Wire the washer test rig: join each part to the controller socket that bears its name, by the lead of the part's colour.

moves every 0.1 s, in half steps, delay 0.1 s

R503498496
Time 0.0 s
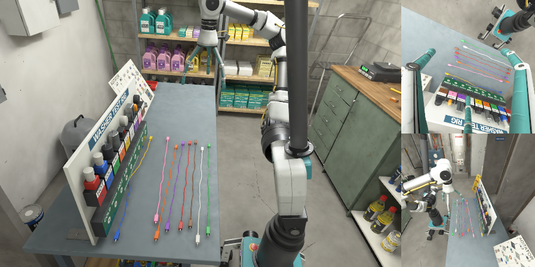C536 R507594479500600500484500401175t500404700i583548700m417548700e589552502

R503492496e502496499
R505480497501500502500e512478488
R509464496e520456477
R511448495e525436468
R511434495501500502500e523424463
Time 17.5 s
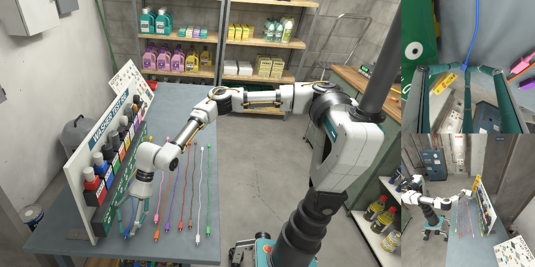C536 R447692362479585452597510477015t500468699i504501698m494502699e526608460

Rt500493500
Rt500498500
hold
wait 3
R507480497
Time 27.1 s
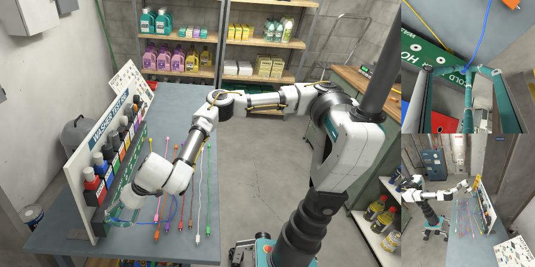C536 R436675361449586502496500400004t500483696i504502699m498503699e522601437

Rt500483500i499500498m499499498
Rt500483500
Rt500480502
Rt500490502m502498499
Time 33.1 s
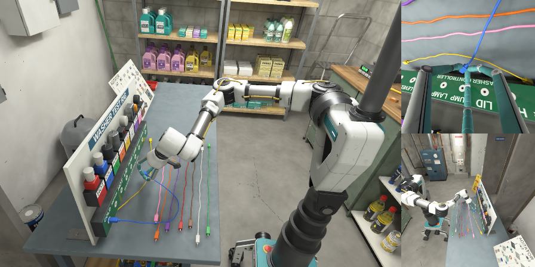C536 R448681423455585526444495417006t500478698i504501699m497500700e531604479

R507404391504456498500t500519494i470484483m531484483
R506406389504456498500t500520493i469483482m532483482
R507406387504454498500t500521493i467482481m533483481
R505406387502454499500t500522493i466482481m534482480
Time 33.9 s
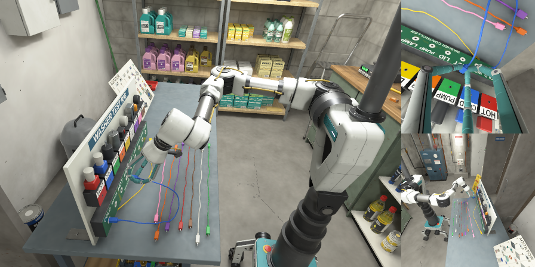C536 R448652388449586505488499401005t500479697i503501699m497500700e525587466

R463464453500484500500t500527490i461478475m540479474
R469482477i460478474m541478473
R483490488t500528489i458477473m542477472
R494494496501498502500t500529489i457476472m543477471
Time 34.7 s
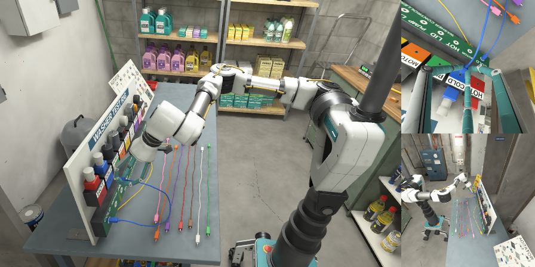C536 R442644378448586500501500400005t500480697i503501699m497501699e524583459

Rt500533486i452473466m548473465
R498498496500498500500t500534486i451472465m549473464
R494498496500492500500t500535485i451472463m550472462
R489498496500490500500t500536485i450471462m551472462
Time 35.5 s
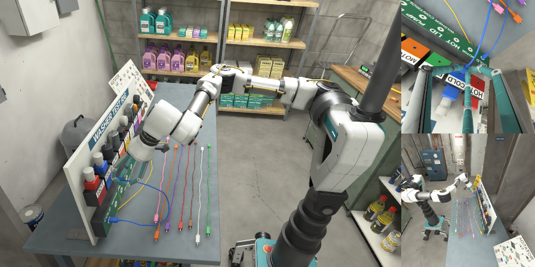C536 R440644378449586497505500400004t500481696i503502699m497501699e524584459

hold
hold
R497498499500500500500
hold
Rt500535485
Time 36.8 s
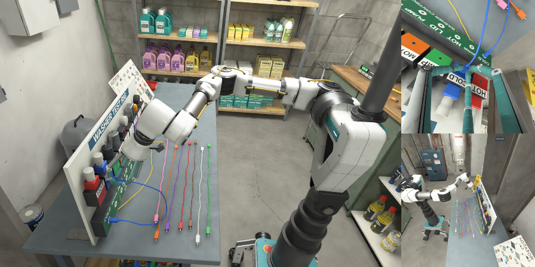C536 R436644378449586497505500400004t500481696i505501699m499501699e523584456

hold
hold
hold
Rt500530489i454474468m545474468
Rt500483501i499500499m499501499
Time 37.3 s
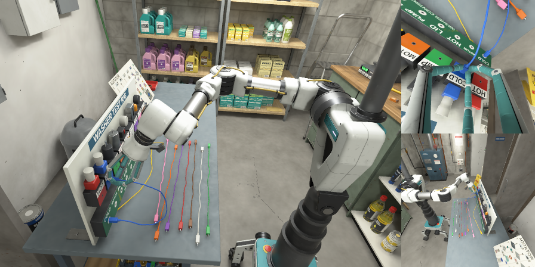C536 R437644378449586497505500400004t500481696i504501699m498501699e523584457

hold
Rt500482500
Rt500489501i497500498m501500499
Rt500499501m501500498
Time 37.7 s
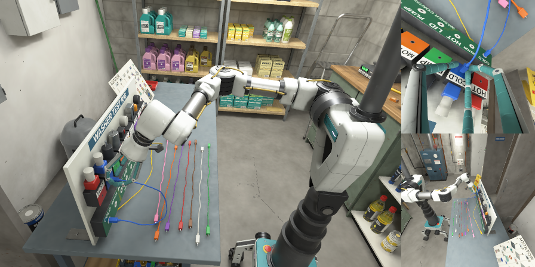C536 R436645377449586497505500400018t500464696i506503700m497502699e523584456

Rt500504501m502499497
Rm503498497
Rm504497498
Rm504496499
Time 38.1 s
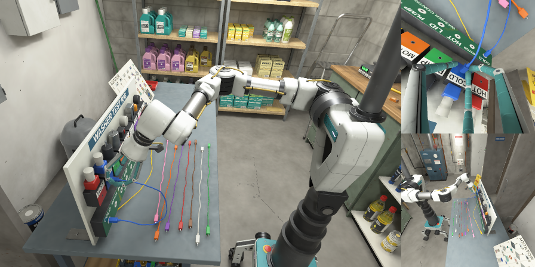C536 R436645378449586497505500400018t500465697i506503699m497503697e523585457

Rm505495499
Rm505495500
Rm505494499
Rm504496499
Rm504496497
R504496500m504496496
R512484497m504496495
R522466499m504496495e503474505
R534450515501504502500m505496496e507468525
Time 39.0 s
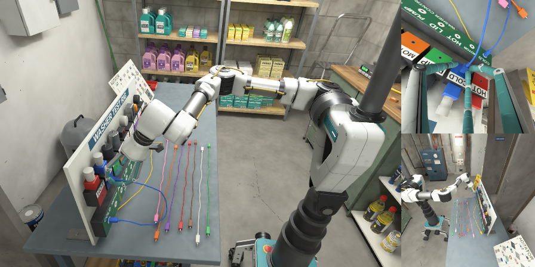C536 R436644378449586497505500400018t500465697i506503699m497502698e523584457

R543444540501508502500m503498499
R543464577500516504500t500497501m500502502
R534484610501522506500t500496502m499503503
R526510631499528507500i497498499m499503502
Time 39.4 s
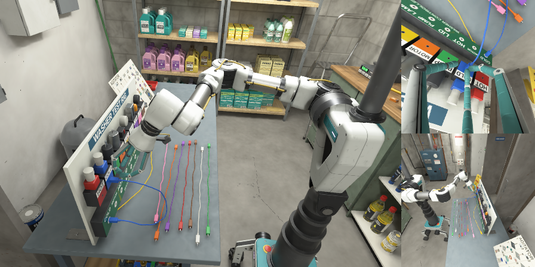C536 R441637383447585499501500400018t500464698i506504699m498498695e525579464

R520524638499530507500t500498501e537518599
R515536641499530507500e540522596
R512540640500530509500e541526589
R511544638500530509500e544532585
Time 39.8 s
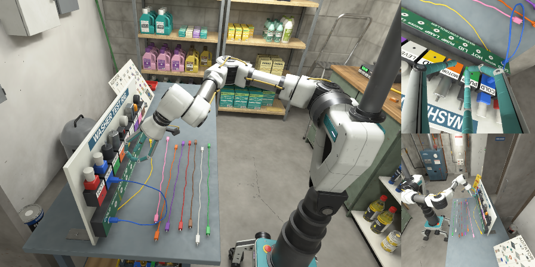C536 R444639405444583507486499401021t500460699i505503699m496500698e531582480

R509548639500530509500e547534582
R509548639500530509500
R509550639500530509500
R509552637500530509500
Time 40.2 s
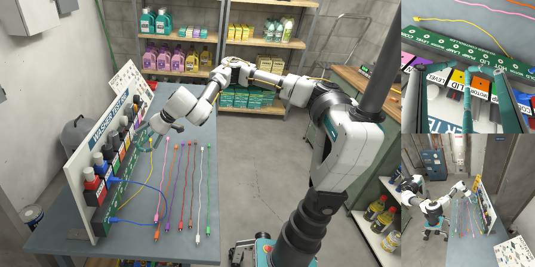C536 R445647429442580516470497405021t500460699i505503699m496500698e538587493

R509552637500530509500e550536560
R508554635500530509500e550534556
R506554636501530511500e550532552
R506558636501530511500e551534549
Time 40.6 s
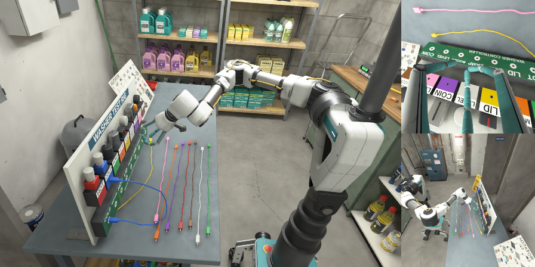C536 R446655451442577525455495411021t500460699i505503699m496500698e546592504

R506558636500532509500
R505560634500530509500
R502562633500530509500
R500568628500530509500
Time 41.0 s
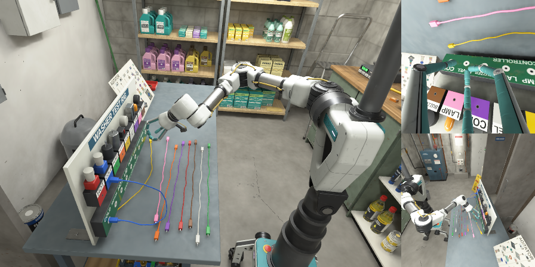C536 R447665474443575534441491420021t500460699i505503699m496500698e554598511

R495570622502528508500e525534515
R488568598502522508500e513530505
R485562571501514506500
R488542541
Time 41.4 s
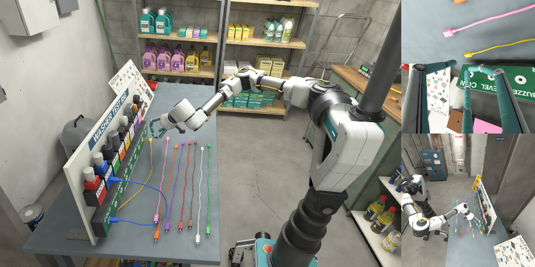C536 R446675492445573542431489429021t500460699i505503699m496500698e559603514

R496522520501504502500
hold
R502500499
hold
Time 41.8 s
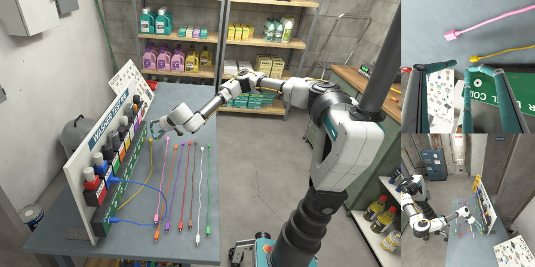C536 R444681500446571545428488432021t500460699i505503699m496500698e559606514

hold
R488520475507494501500
R475542456512488503500
R471552456512488501500
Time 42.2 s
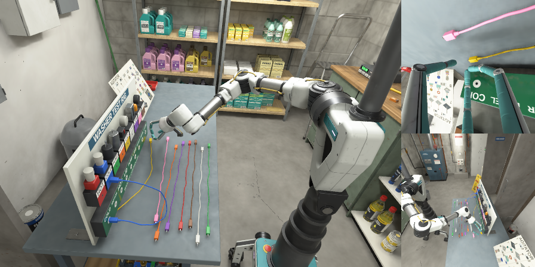C536 R444683499445571545428489431021t500460699i505503699m496500698e558606513

R472544469
R483534486
R490524493503498501500
R498518496
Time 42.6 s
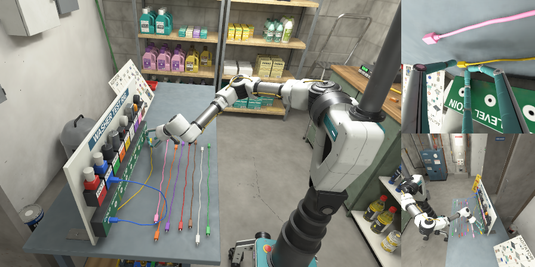C536 R439690494443568546431491428021t500460699i505503699m496500698e554611508

R505510497500500500500m502503500
R513504500497502495500m503505501
R524500504494506487500m505506501
R534498506492508482500t500499500m504503500
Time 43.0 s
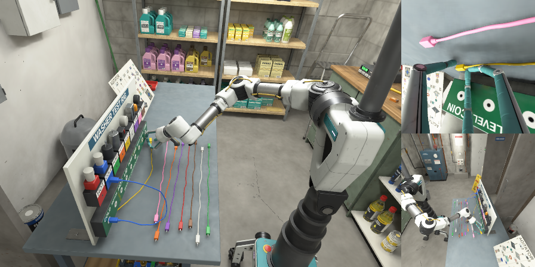C536 R440692494444569546431492428021t500461699i505504699m495503699e554613507

R539498508489510476500t500498500m503499498e502476510
R540498510489510476500t500497500m502497498e502474510
R537496509489510476500t500497501
R525490506
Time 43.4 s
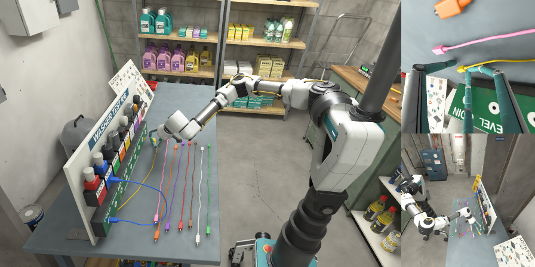C536 R446692495454577544427496432022t500459699i504502698m494503699e554609509

R512482501493506490500
R499466498494516496500t500500501m503499499
R493452499490528498500t500502499
R491452500490534498500t500502499
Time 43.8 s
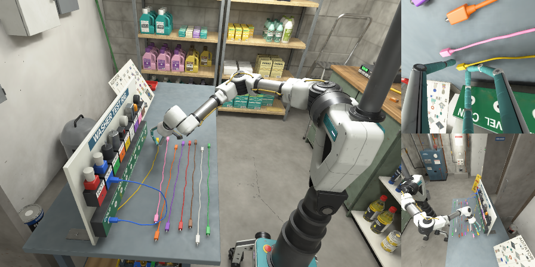C536 R448691496461581543424498435023t500458700i505502698m494503699e553607509

R488458503489534496500
R487466506490532498500
R486470509490528498500
R492480506495520498500
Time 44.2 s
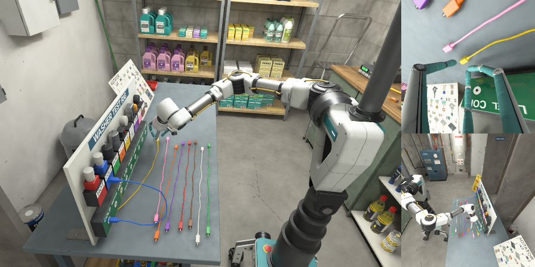C536 R447684497471585545413495452021t500460699i505502698m495503699e549604505

R495486504497512499500
R500494500
hold
hold
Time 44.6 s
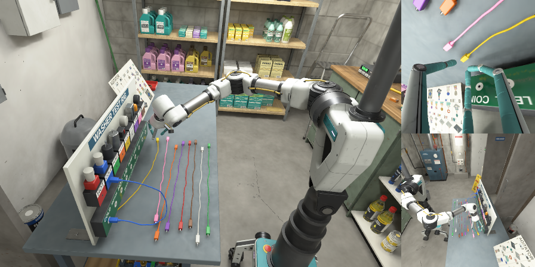C536 R446683498474586545409495458021t500460699i505502698m495503699e547604503

hold
R501510502500516500500t500503500i500501501m501500501
R500524504500532500500t500505500i498500501m503499501
R498538505500544500500t500505500i497499501e461522445
R497542503500546500500t500505500
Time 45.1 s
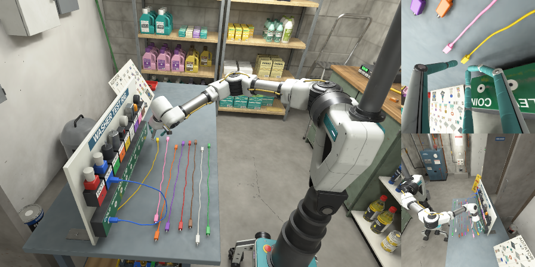C536 R446685499479586547406495467019t500464700i505502700m495503700e546605501

R498538501503536501500t500505500
R502530499t500505500m503499499
R504522498t500505500
Rt500505500
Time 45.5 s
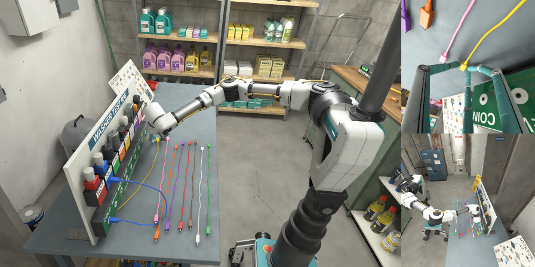C536 R446691499488586550401495485014t500470700i505502700m495502701e540608493

R502502499t500505500
Rt500505500
Rt500505500
Rt500501500
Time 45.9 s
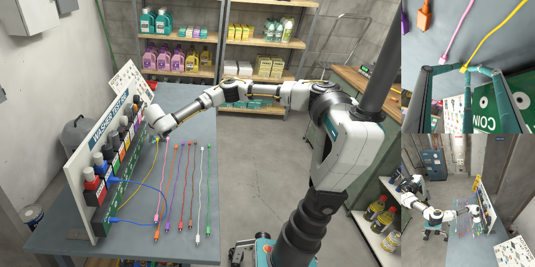C536 R446692500488585551401495485010t500476700i504501700m494502701e540609492

Rt500509497i486493494m515492493
Rt500520493i474486487m527485486
Rt500523492i470484483m532483483
Rt500517494i475487486m526486486
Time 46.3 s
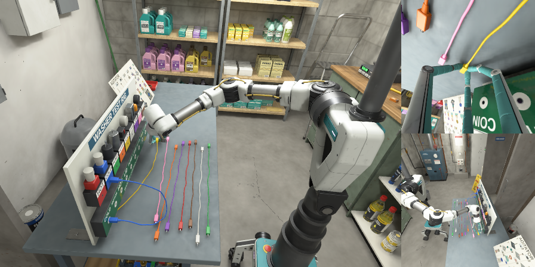C536 R446692500488585551401495485006t500479698i503501699m495501700e540609492

R504494498t500520493i471484484m530484483
R509482500t500527490i464480478m537480477
R517464503500496500500t500528490i463480477m538479476
R532440512500490500500m539479476
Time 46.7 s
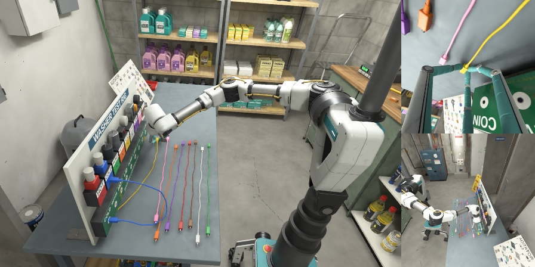C536 R447692500488585551401495485005t500480698i502501699m496501700e540609493

R548420522500482500500
R565402536500474500500e571450595
R577392546499470498500e590442604
R583388554501468497500e603440602
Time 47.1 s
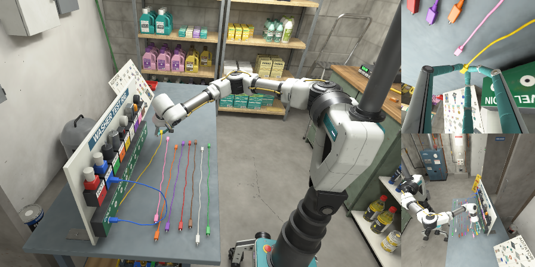C536 R454679504483585549403495475005t500480698i502501699m496501700e547604503

R585388555501468497500t500531487i459477472m543477471
R584388558501466497500t500535485i455474468m547474467
R585386560501466497500t500528489i462478475m540478474
R585386560502466499500t500526491i464479477m538479476
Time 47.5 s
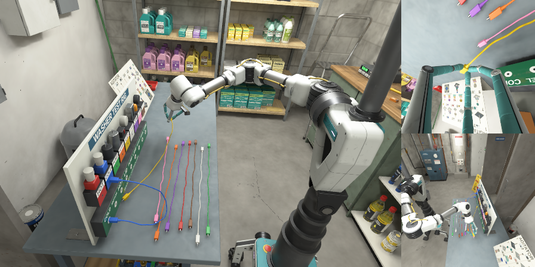C536 R466662513475585546410496458004t500481697i502501699m496501700e564595519

R587386559502466499500t500526490
R586388557502468499500
R584388558501468497500
R584388558501466497500
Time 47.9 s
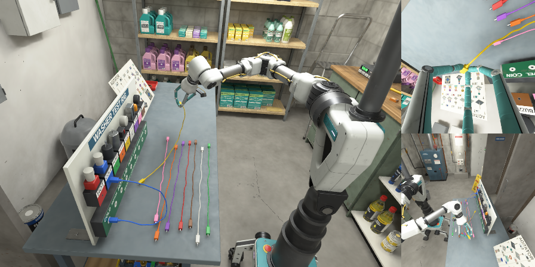C536 R479644523466585541419496441005t500481697i502502699m496502700e584589530

R582386557501466497500
R580392553502470499500
R571402544502474499500
R548432517502482499500
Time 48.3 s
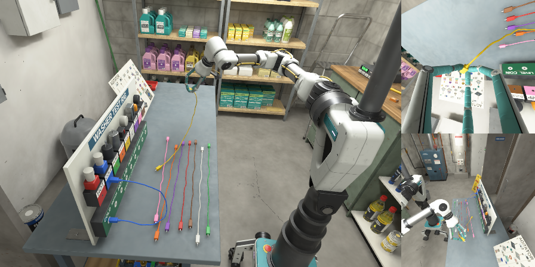C536 R491627532460585535431497428005t500481697i502502699m496502700e603586535

R523462487500488500500
R494500445499488498500e494494501
R473526413499486498500e470494496
R460542391502482499500e455496494
